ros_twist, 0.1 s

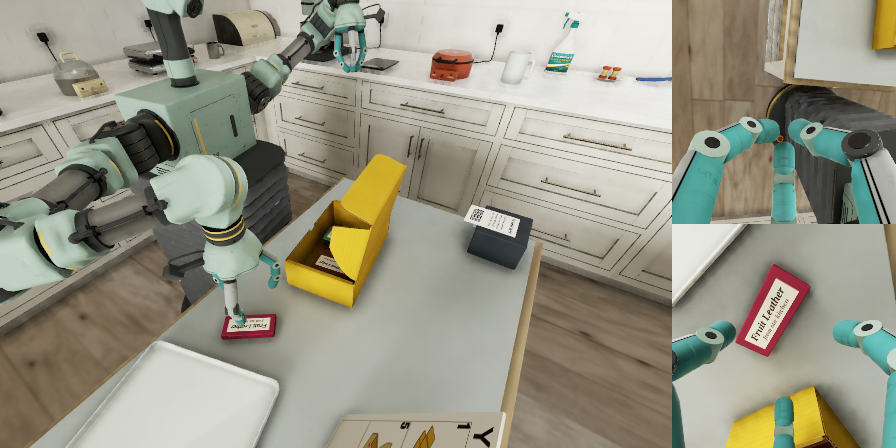R 423 -332 95, 0 0 -100, -47 88 0, 85, tips 0 -50 147, 44 25 147, -43 25 147. L 343 327 333, 18 -19 -97, 47 -85 25, 10, tips 0 13 146, 11 -7 146, -11 -7 146. Base. Camera 726 -570 555, -34 69 -64, 90 44 -1

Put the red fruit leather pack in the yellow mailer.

right_twist: {linear: {x: 0.000, y: 0.000, z: 0.000}, angular: {x: 0.00, y: 0.00, z: 0.00}}
right_gripper: {position: 0.085}
right_thumb: {thumb_x: 0.000, thumb_y: 0.000, thumb_z: 0.000}
right_index: {index_x: 0.000, index_y: 0.000, index_z: 0.000}
right_middle: {middle_x: 0.000, middle_y: 0.000, middle_z: 0.000}
left_twist: {linear: {x: 0.000, y: 0.000, z: 0.000}, angular: {x: 0.00, y: 0.00, z: 0.00}}
left_gripper: {position: 0.010}
left_thumb: {thumb_x: 0.000, thumb_y: 0.000, thumb_z: 0.000}
left_index: {index_x: 0.000, index_y: 0.000, index_z: 0.000}
left_middle: {middle_x: 0.000, middle_y: 0.000, middle_z: 0.000}
cmd_vel: {linear: {x: 0.000, y: 0.000}, angular: {z: 0.00}}
